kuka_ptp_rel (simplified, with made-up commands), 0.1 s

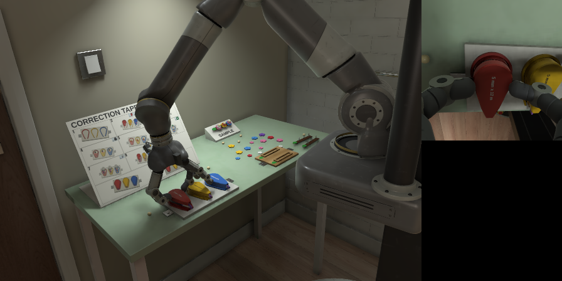R joints -18 37 17 107 -31 52 128, 491 250 37, -7 -9 -99, -10 -99 10, 40, tips 0 -32 158, 30 107 170, 0 31 160, -30 107 170. Torso joints 674. Base. Camera -177 801 569, 63 -67 -39, -75 -66 -7

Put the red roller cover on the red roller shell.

PTP_REL {A1 -0.12, A2 0.17, A3 -0.08, A4 0.09, A5 0.01, A6 -0.32, A7 0.24}
GRIP(24.8)
